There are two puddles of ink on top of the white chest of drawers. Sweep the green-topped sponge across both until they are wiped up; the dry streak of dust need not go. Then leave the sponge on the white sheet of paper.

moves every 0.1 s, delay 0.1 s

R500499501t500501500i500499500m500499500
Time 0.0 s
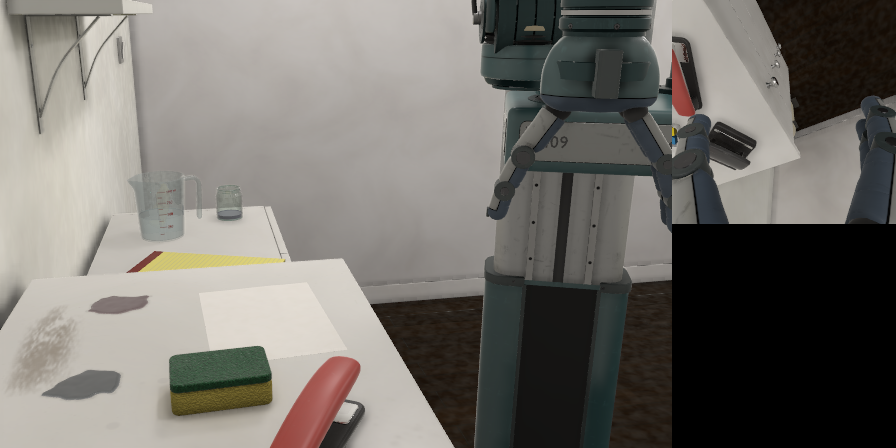C517 R547537372500600500598500479106t500437622i510562623m490562623e552454424

R495501504499502500500t500509500i500491500m500491500
R487505507498506500500t500512500i500488500m500488500
R477508511497510501500t500511499i500489499m500489499
R469511515496514502500t500504501i500499500m500499500
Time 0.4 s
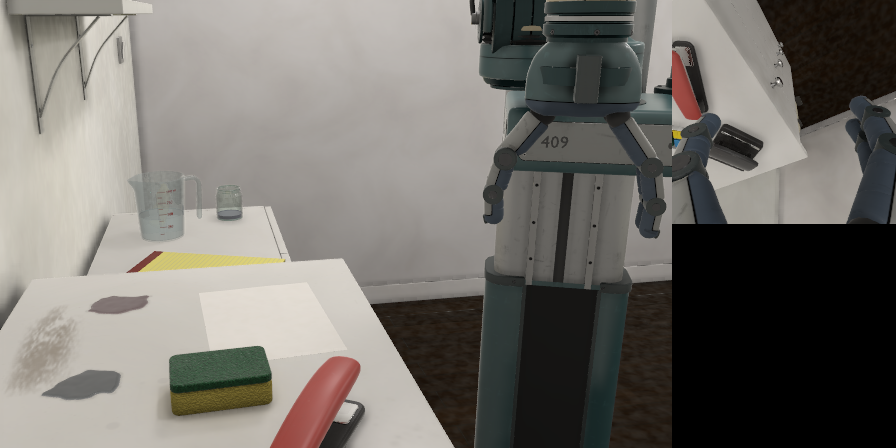C517 R543539374500600498596500473092t500446623i510552624m490552624e551453425

R465512517495516502500t500513502i500491502m500491502
R463513517495517502500t500499500i500498500m500498500
R463514517495517503500t500499498
R463514517495517503500t500498499i500500499m500500499
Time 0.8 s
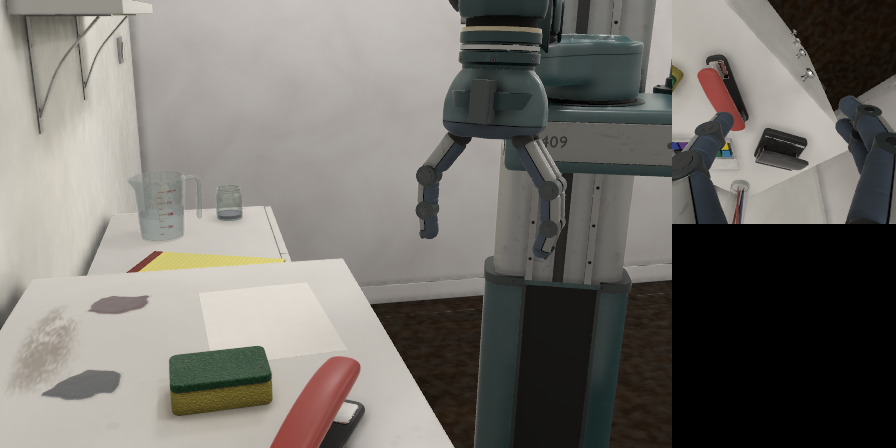C517 R528544380496600492587500451080t500453624i510547624m490547624e545453429

R464513516495516503500t500515500i500489500m500489500
R464513516496516504500t500500499i500501500m500501500
R465513517496517504500t500497499
R465514517496517504500i500506499m500506499
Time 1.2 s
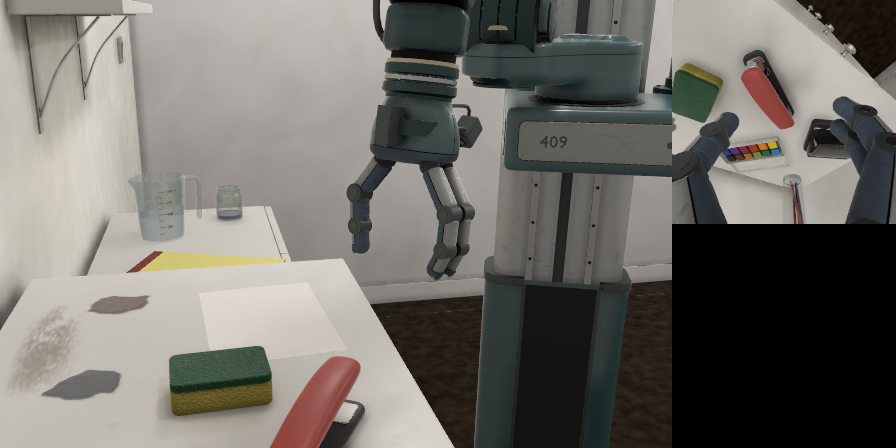C517 R512550387488599487572500431073t500456623i510544624m490544624e538454432

R465515516497517505500
R466515515497517505500
R467516515497516505500
R467517515497516505500
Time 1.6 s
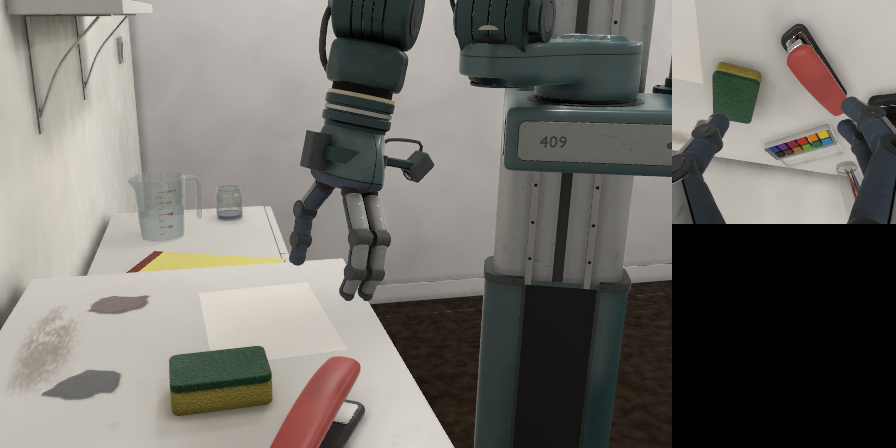C517 R496557393479597487553500415083t500451622i510548623m490548623e530458432

R469519514498517505500
R471520514498517505500
R476518511498514505500
R483514508499510504500
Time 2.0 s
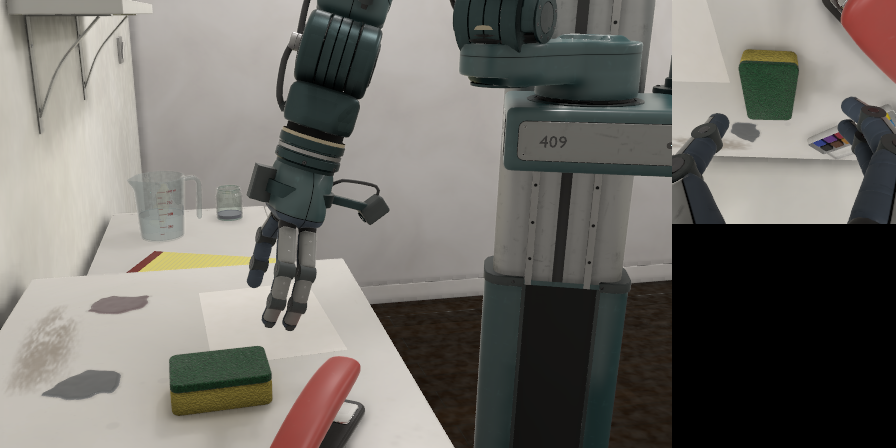C517 R483566399470595490531500405083t500451622i510548623m490548623e522464430

R491508505499506503500
R497503503
hold
hold
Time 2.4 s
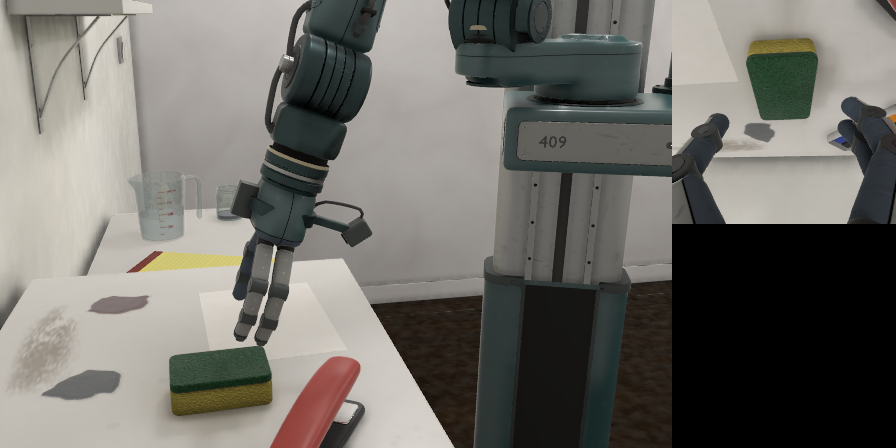C517 R479569401466594491524500403083t500451622i510548623m490548623e519468429

hold
hold
R501498501
R502498502
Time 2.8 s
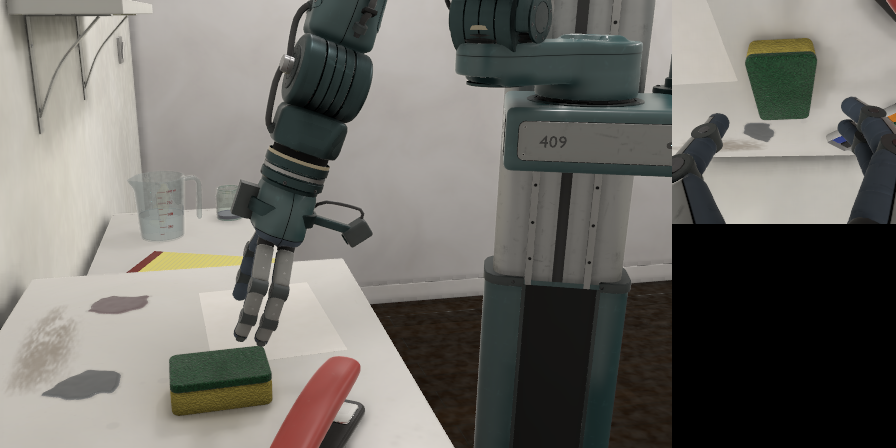C517 R479569400466594491524500403083t500451622i510548623m490548623e519468429

hold
hold
R501500500
R498506500
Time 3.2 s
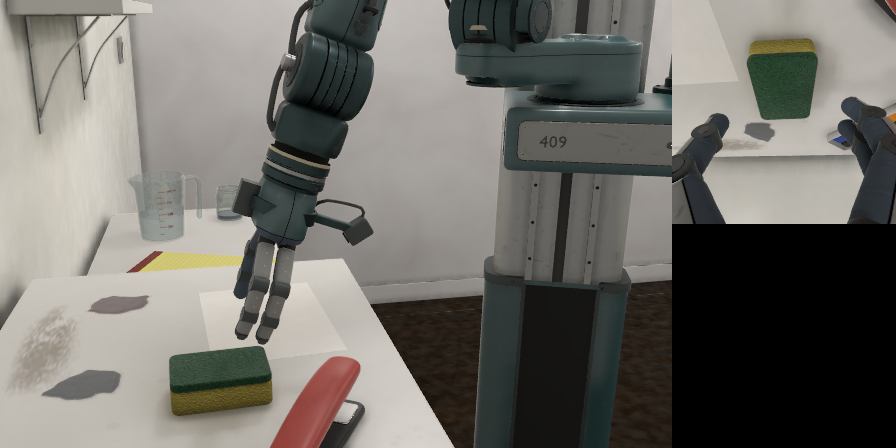C517 R479569401466594491524500403083t500451622i510548623m490548623e519467429

R496512501
R494519501
R494523500
R495523500
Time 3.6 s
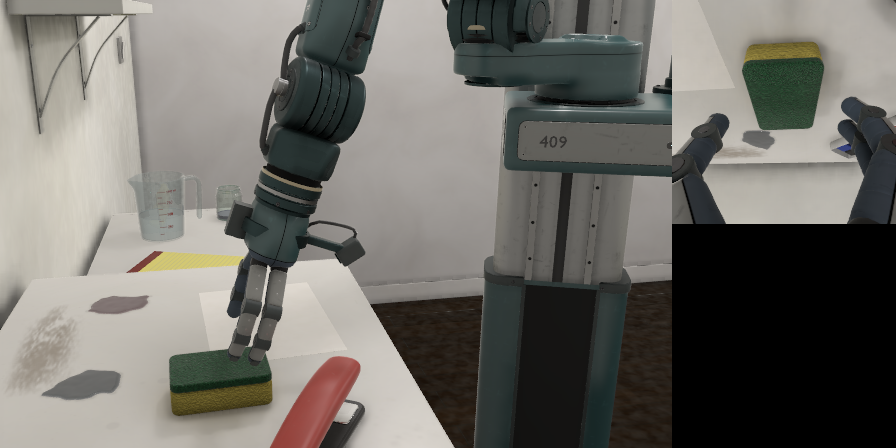C517 R477576401466594492524500403083t500451622i510548623m490548623e517472428

R496521500
R498517500
R499513501
R500507501
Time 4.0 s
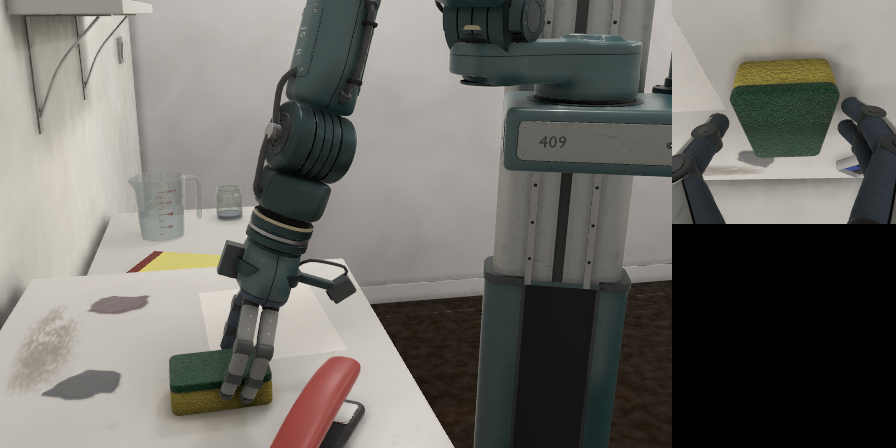C517 R475584400466594492524500403083t500451622i510548623m490548623e513480427

hold
hold
hold
Rt500511500i500491500m500491500
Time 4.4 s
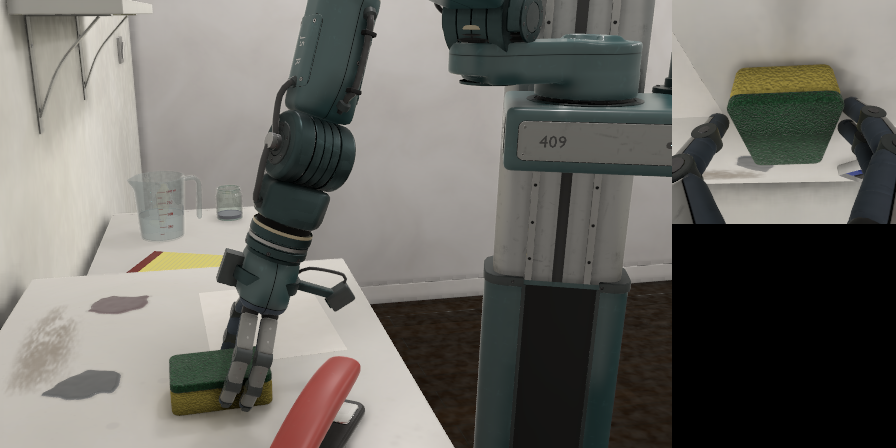C517 R475586400466594491524500403083t500451622i510548623m490548623e513482427

Rt500514500i500488500m500488500
Ri500488500m500488500
Ri500488500m500488500
Ri500488500m500488500
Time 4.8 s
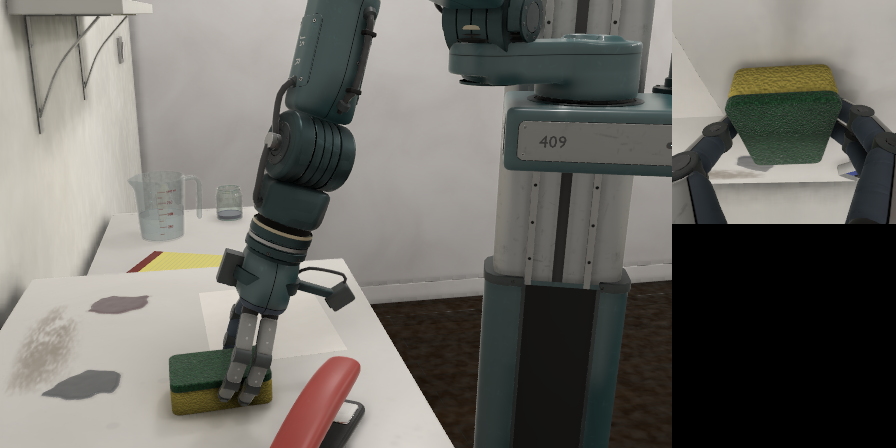C517 R475586400466594491524500403061t500462622i510538623m490537623e513482427

Rt500504500i500494500m500495500
Rt500507500i500495500m500495500
Rt500510500i500495500m500495500
Rt500503500
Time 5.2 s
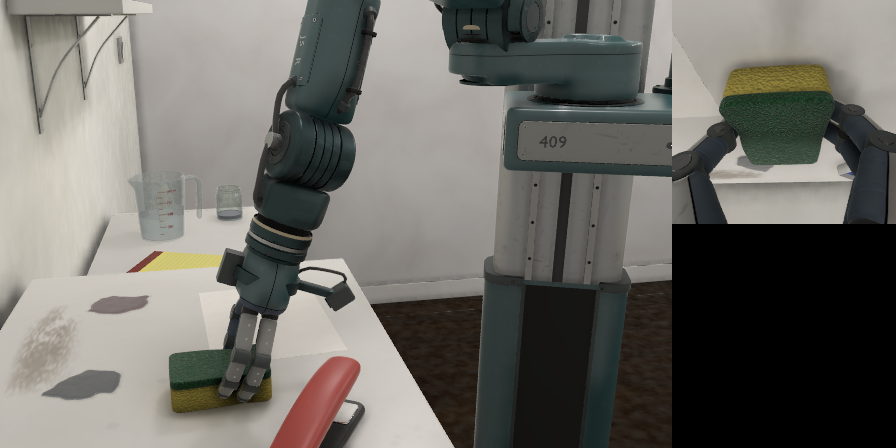C517 R475586400466594491524500403054t500464622i510532623m490532623e513482427

Ri500499500m500499500
Rt500506499i500495499m500495499
Rt500513498i500491498m500491498
Rt500517497i500488498m500487498
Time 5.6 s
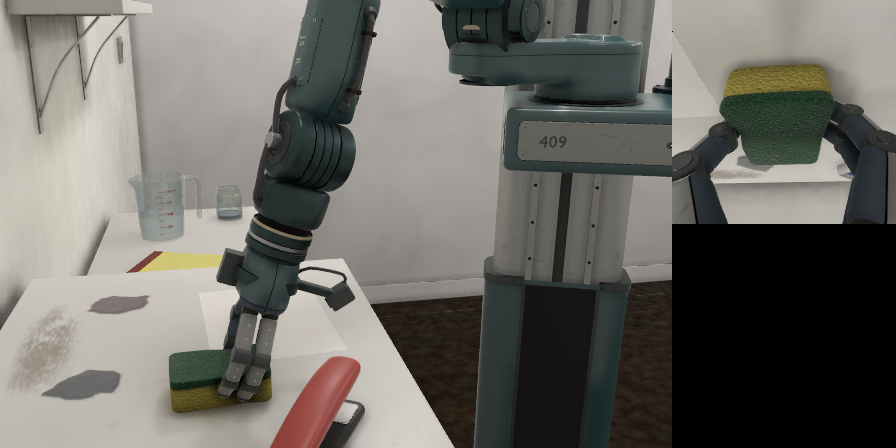C517 R475586400466594491524500403052t500465622i510531623m490531623e513482427

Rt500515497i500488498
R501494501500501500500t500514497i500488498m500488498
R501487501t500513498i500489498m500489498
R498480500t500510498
